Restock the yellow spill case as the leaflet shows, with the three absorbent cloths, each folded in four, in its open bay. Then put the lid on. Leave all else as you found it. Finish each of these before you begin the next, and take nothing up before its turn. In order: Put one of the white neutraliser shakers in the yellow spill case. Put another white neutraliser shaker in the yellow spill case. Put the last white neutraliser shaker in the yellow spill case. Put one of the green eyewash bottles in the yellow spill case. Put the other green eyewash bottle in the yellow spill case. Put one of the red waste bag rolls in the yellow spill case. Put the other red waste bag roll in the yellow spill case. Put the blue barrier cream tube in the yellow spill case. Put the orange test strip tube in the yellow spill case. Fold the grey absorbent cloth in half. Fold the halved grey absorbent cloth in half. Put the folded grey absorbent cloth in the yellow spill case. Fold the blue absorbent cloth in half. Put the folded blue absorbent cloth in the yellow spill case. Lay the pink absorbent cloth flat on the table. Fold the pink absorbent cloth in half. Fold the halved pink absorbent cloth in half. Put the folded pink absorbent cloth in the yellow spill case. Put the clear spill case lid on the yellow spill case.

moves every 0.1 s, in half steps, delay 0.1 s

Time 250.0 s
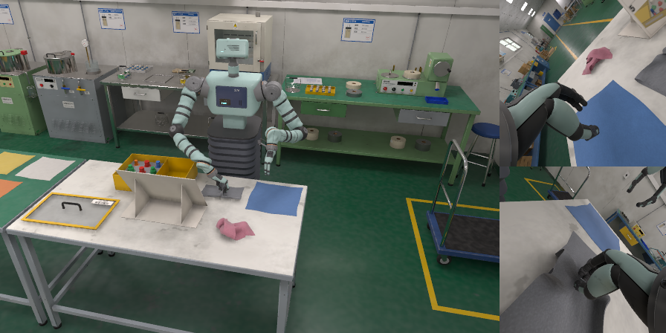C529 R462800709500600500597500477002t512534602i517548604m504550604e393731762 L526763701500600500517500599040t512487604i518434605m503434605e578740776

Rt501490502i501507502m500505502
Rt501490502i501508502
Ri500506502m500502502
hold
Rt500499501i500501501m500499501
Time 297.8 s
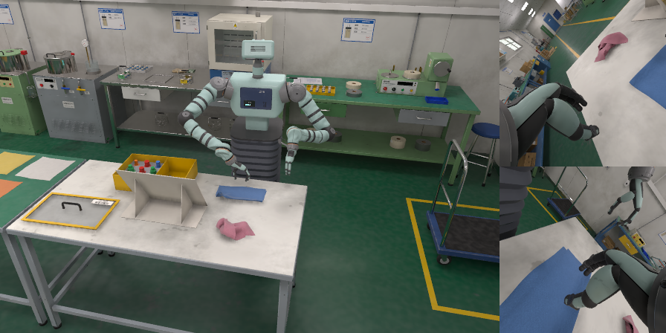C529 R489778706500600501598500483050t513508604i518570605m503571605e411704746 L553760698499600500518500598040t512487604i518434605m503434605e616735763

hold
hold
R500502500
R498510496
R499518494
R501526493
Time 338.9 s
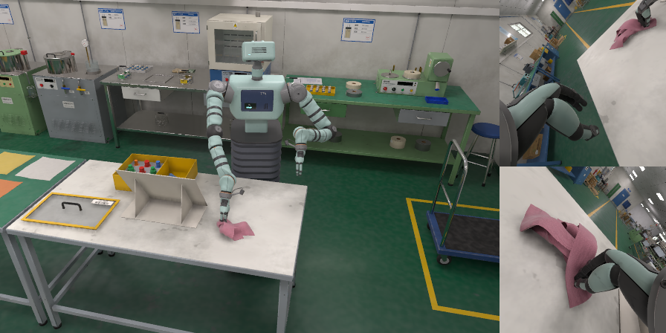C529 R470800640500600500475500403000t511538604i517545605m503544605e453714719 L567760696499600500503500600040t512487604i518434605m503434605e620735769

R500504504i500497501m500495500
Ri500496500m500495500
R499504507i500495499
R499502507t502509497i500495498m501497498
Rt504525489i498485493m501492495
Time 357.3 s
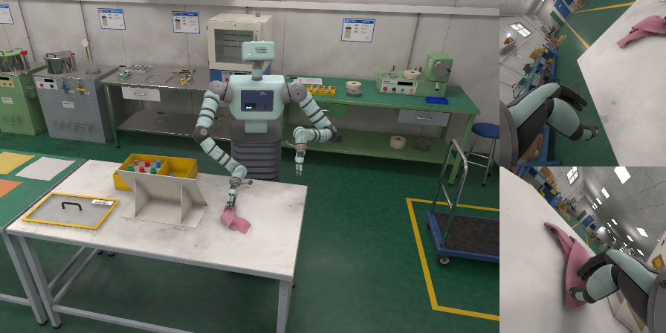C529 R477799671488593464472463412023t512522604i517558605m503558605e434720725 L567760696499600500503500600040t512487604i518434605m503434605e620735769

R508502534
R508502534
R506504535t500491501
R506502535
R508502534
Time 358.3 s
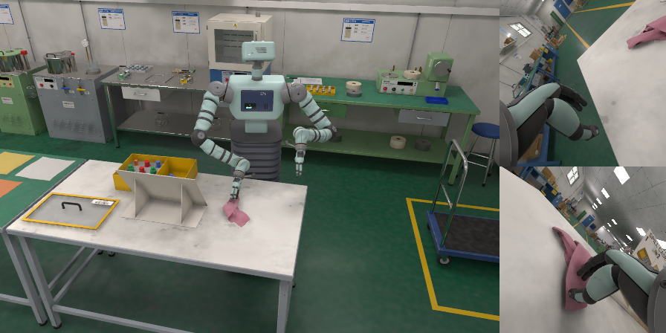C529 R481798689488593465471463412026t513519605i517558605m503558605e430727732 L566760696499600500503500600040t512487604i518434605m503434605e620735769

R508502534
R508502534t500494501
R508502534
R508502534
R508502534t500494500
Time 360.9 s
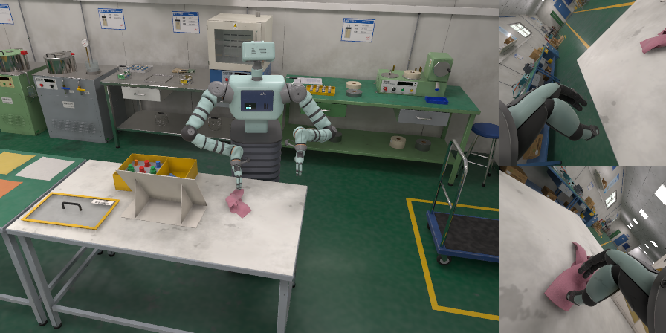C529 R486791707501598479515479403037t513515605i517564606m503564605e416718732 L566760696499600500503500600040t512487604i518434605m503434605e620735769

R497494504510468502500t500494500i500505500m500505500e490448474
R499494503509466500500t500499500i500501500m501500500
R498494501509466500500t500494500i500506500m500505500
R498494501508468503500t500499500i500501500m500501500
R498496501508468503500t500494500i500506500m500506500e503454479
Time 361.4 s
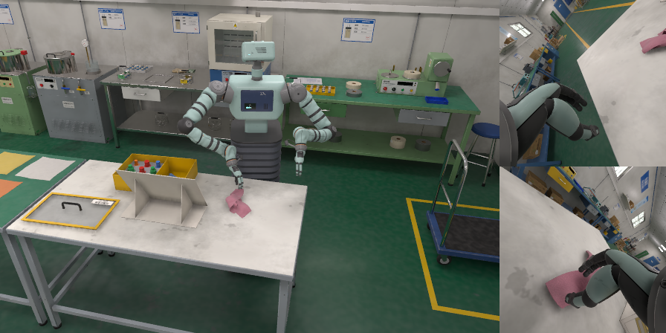C529 R485790707504599488545487412048t512509605i517570606m504569605e414705726 L566760696499600500503500600040t512487604i518434605m503434605e620735769

R498498501510468502500t500499500i500501500m500501500
R498498501508468503500t500495500i500504500m500505500
R498498501504466503500t500499500i500501500m500501500
R498500501504466503500t500496500i500503500m500504500e510470484
R499502503504466503500t500498500m500502500
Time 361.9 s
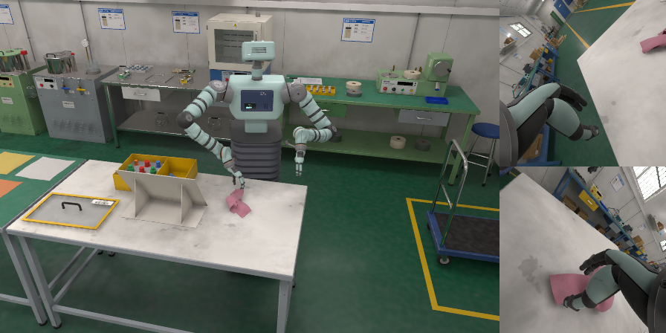C529 R485791707504600495572493431055t512506605i518573606m504573605e415695721 L566760696499600500503500600040t512487604i518434605m503434605e620735769

R501502502502466504500t500497500i500503500m500503500
R500502500502468504500
R498506501504468503500t500498500i500502500m500502500
R501506502504466503500t500498500i500502500m500502500
R501506502502468504500
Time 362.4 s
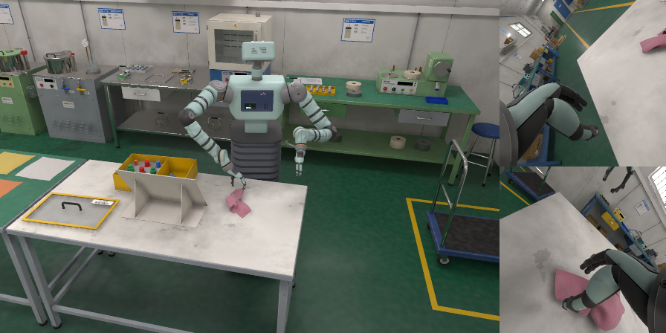C529 R485793707502600498590497457061t512503605i518576606m504576605e418691719 L566760696499600500503500600040t512487604i518434605m503434605e620735769

R500506500502474504500
R500504500502480504500m500501500
R501502502501484502500
hold
R499498503500498500500
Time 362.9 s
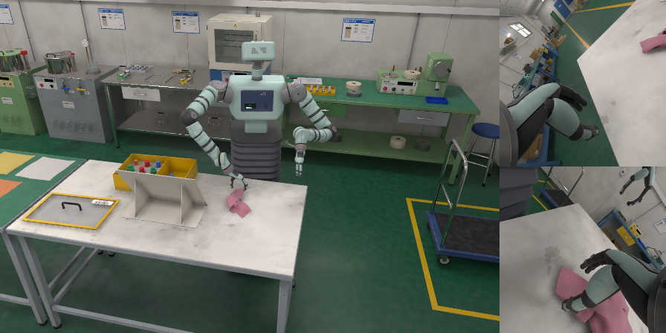C529 R485794707500600500597500474063t512502605i518577606m504578605e420691718 L566760696499600500503500600040t512487604i518434605m503434605e620735769

hold
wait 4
R500498500
hold
hold
R499506503
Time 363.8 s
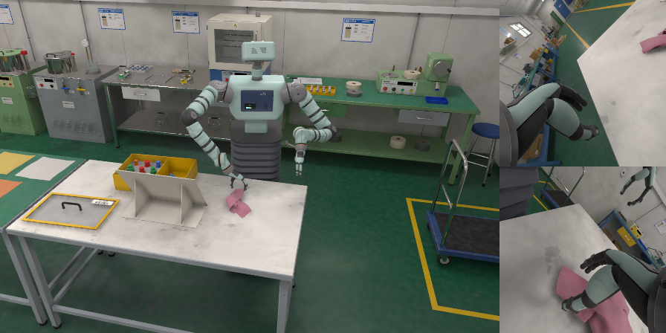C529 R485794707500600500597500474063t512502605i518577606m504578605e420691718 L566760696499600500503500600040t512487604i518434605m503434605e620735769

R499514503
R499516503
R499516503
hold
R499500503
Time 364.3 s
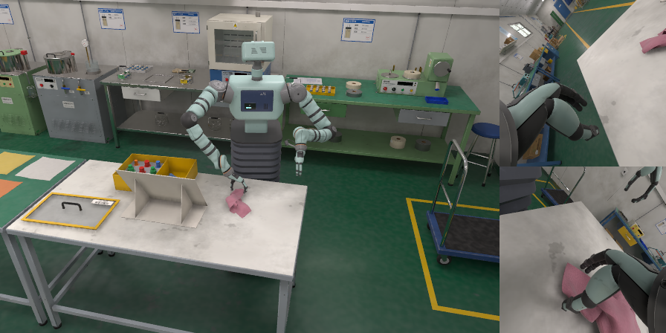C529 R485798707500600500597500474063t512502605i518577606m504578605e420695719 L566760696499600500503500600040t512487604i518434605m503434605e620735769

hold
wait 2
R501502502
R501504502
R498504501
R499502503
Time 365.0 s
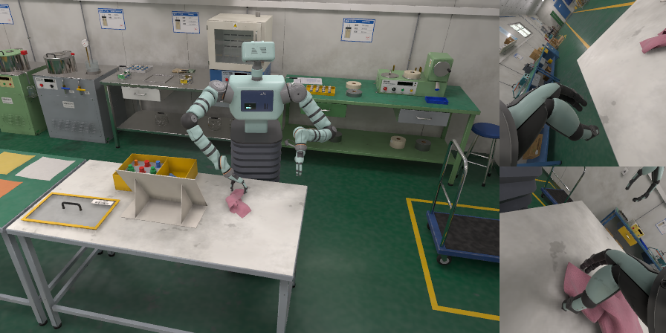C529 R485800707500600500597500474063t512502605i518577606m504578605e420696719 L566760696499600500503500600040t512487604i518434605m503434605e620735769

hold
R501498502
hold
R498500501
hold
hold
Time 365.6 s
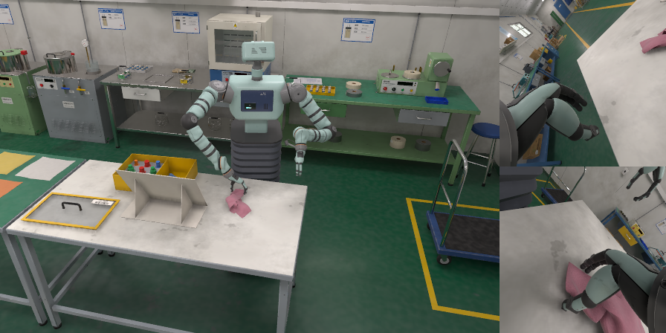C529 R485800707500600500597500474063t512502605i518577606m504578605e420697719 L566760696499600500503500600040t512487604i518434605m503434605e620735769

hold
R501500502i500501500
Rt501508500i500496500m500497500
Rt501518500i500489500m500494500
Rt502529497i500482499m500490499
Rt502526496i500484499m500489499
Rt501516496i500489498m500490499
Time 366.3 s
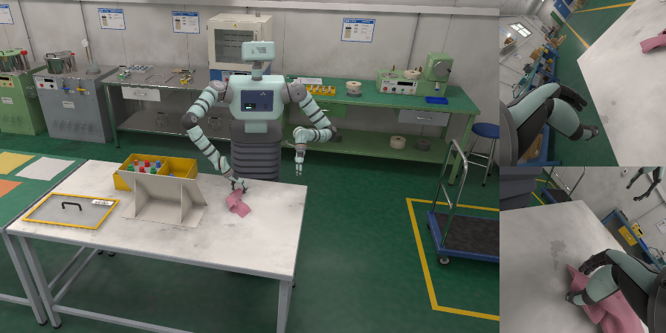C529 R485800708500600500597500474029t514524603i518563605m504569604e421697719 L566760696499600500503500600040t512487604i518434605m503434605e620735769

Rt500503499i500496499m500494500
Rt499490502i500504500m500501501
Rt499481503i500512501m500507501
Rt499479502i500514501m500509501
Rt499484501i500512501m500509501
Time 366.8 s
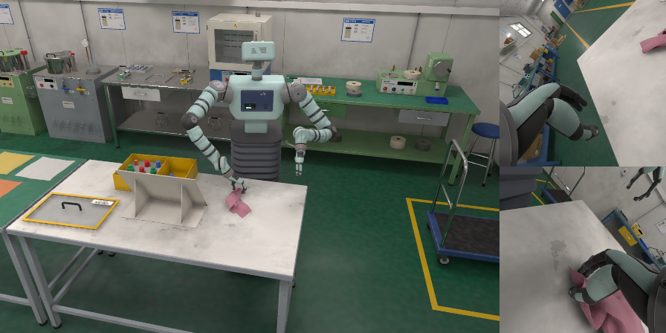C529 R485800707500600500597500474040t513515604i518567605m504569605e420697719 L566760696499600500503500600040t512487604i518434605m503434605e620735769

Rt499488500i500508500m500506500
Rt500491500i500505500m500505500
Rt500497500
R499500503t500504500i500501500m500501500
Rt501517499i500491500m500495500
Rt502528496i500483499m500491499
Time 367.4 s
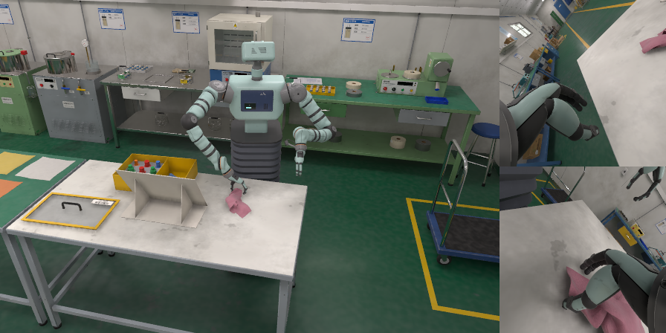C529 R485800708500600500597500474058t513504604i518576605m504574605e420697719 L566760696499600500503500600040t512487604i518434605m503434605e620735769

R501502502t502533494i499479498m500488499
Rt502525493i500482497m500488498
Rt500510498i500489498m500491499
Rt500499501i500496500m500495500
R498498501t499488504i500505501m500502501
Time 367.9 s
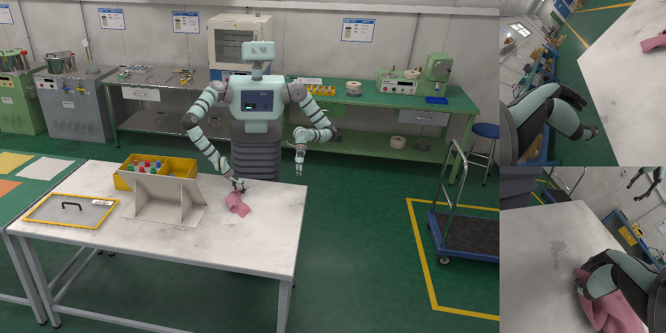C529 R485801708500600500597500474006t515537599i517553603m504559603e420698719 L566760696499600500503500600040t512487604i518434605m503434605e620735769

Rt498479505i500512502m500507502
Rt498478504i500514502m500509502
Rt499484502i500513501m500508501
R499500503t500487501i500510501m500507501
Rt500490500
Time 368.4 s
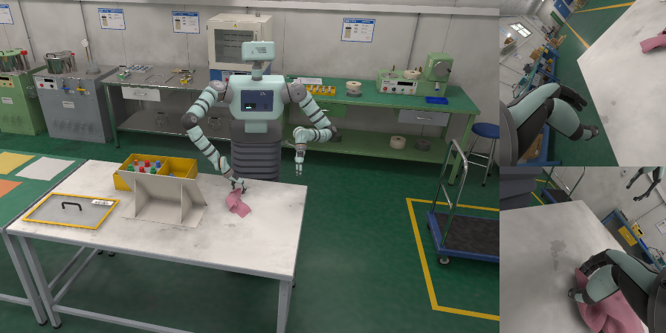C529 R485800707500600500597500474037t513516604i517566605m504566605e420697719 L566760696499600500503500600040t512487604i518434605m503434605e620735769

Rt500491500
Ri501502500
Rt500500501
Rt500505500i500497500m500498500
Rt500506500i500496500m500497500
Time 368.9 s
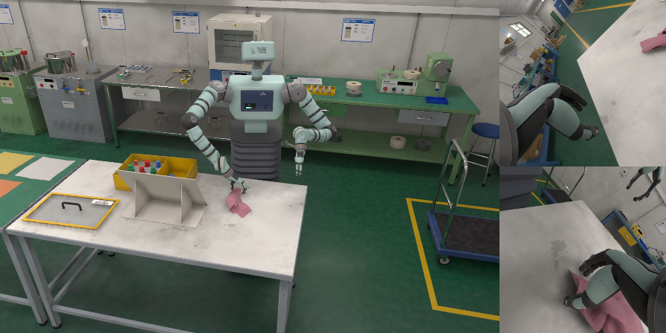C529 R485800708501600500597499474050t513507605i518571605m504568605e420697719 L566760696499600500503500600040t512487604i518434605m503434605e620735769

Rt500505500i500495500
Rt500501500i500499500m500499500
Rt501512499i500492499m500496499
Rt502523495i499485497m500492498
Rt503531492i499479496m500490498
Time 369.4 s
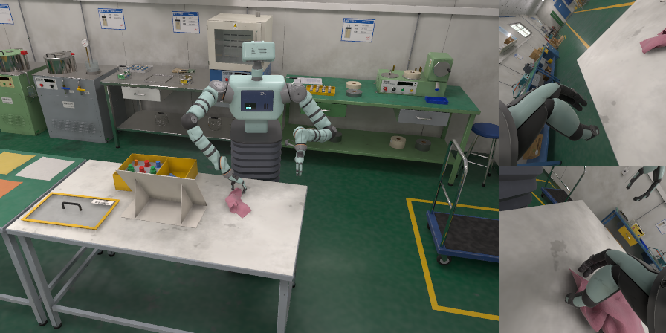C529 R485800708500600500597500474033t513517604i518562605m504563604e420697719 L566760696499600500503500600040t512487604i518434605m503434605e620735769

Rt502523494m500491499
Rt500510497i500493499
Rt499493503i500505502m500501501
Rt498482505i501511503m500507502
Rt498479505i501513503m500508502
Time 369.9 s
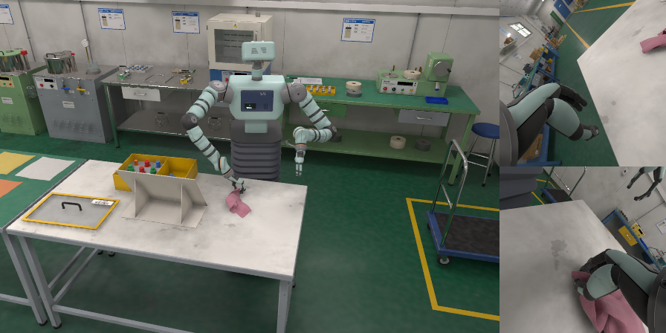C529 R485801708500600500597500474011t514531601i517553604m504557604e420697719 L566760696499600500503500600040t512487604i518434605m503434605e620735769

Ri501513502m500508502
Ri500511501m500506501
Rt500494500i500509500m500505500
hold
Rt500496500i500504500
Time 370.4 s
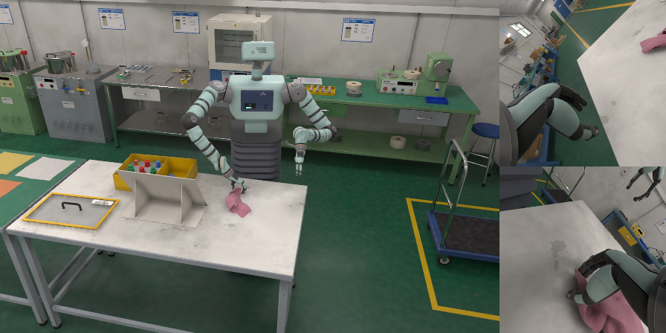C529 R485800708500600500597500474037t513516604i518566605m504565605e420697719 L566760696499600500503500600040t512487604i518434605m503434605e620735769

hold
Rt500501500i500497500m500497500
Ri500496500m500496500
Ri500495500
R499502503t500504500i500497500m500499500
Rt501516497i500490498m500496499
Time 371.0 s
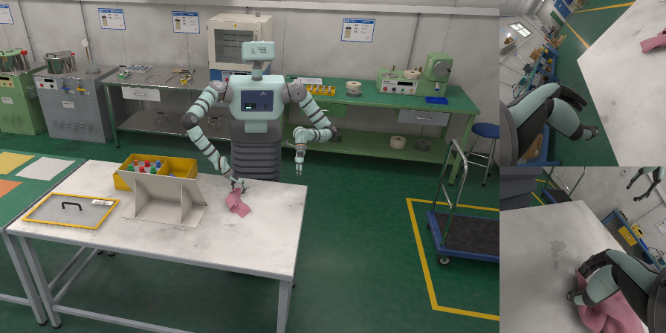C529 R485800708500600500597500474036t513515604i518565605m504562605e420697719 L566760696499600500503500600040t512487604i518434605m503434605e620735769

R498502501t502526493i499483496m500493498
Rt503528490i499481495m500491497
Rt502519493m500492498
Rt500504500i500496500m500495500
R499498503t499495504i500501502m500500502
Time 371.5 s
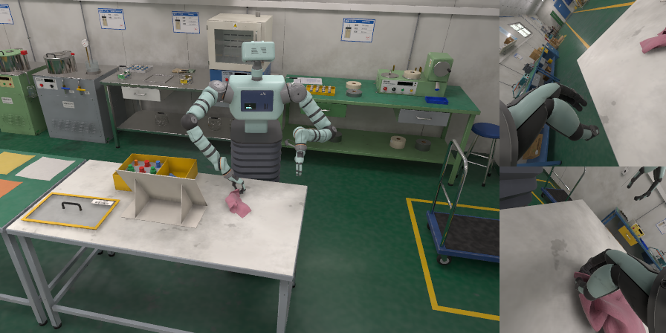C529 R485801707500600500597500474000t514539599i517550602m504553603e420698720 L566760696499600500503500600040t512487604i518434605m503434605e620735769

R499500503t499488505i501505502m500502502
Ri501504502m500501502
Rt499493503
hold
R499502503t499496501i500503501
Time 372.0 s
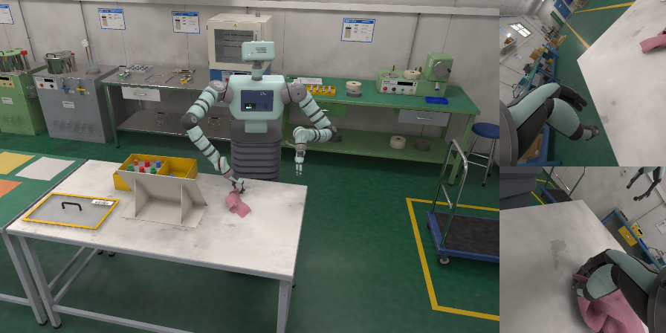C529 R485801707500600500597500474009t513531603i518552604m504553605e420697720 L566760696499600500503500600040t512487604i518434605m503434605e620735769

R499502503t499494501i500504501m500503501
Rt500491501i500505501m500505501
R499500503t500491501i500506501
Rt500491501i500506501m500506501
Rt500492501i500505501
Rm500504500
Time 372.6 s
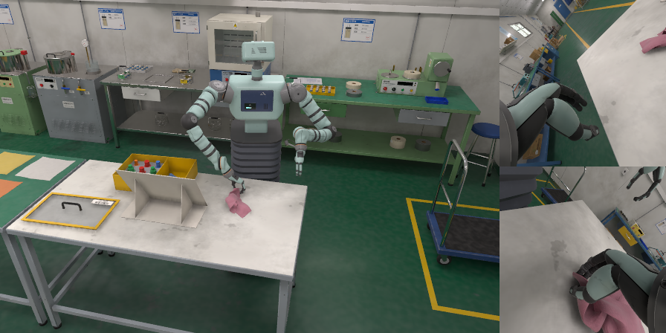C529 R485800708500600500597500474021t513523604i518556605m504557605e420697719 L566760696499600500503500600040t512487604i518434605m503434605e620735769

Rt500495501i500504501
Rt500503500i500499500m500499500
Rt501512498i500494499m500495499
Rt502521494i500487496m500492498
Rt502525491i499485495m500491497
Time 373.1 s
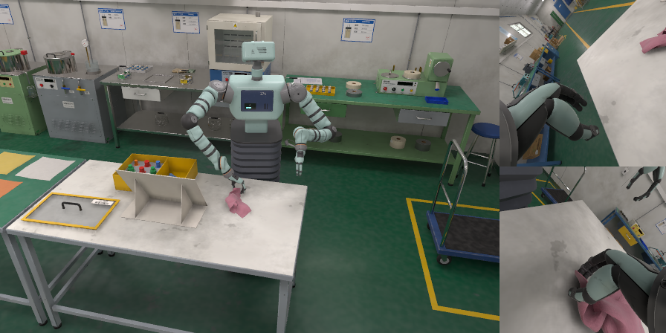C529 R485800708500600500597500474018t513525604i518555605m504556605e420697719 L566760696499600500503500600040t512487604i518434605m503434605e620735769

Rt502522490i499486494m500491497
Rt501511496i499492498m500495499
Rt501506498i500495499m500498500
R499500503t500502500i500497500m500500501
Rt500500501i501498500
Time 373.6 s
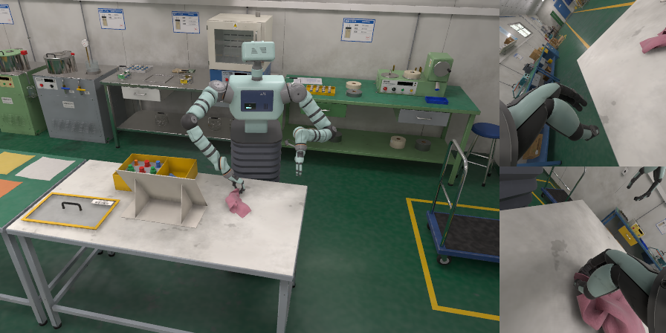C529 R485801708500600500597500474000t514536601i517548603m504550603e420698719 L566760696499600500503500600040t512487604i518434605m503434605e620735769

Rt500498501i500499500
Rt500498501i501500500
Rt500496501i500502501m500501501
Rt499493503i500504502
R499500503t499497501i500503501
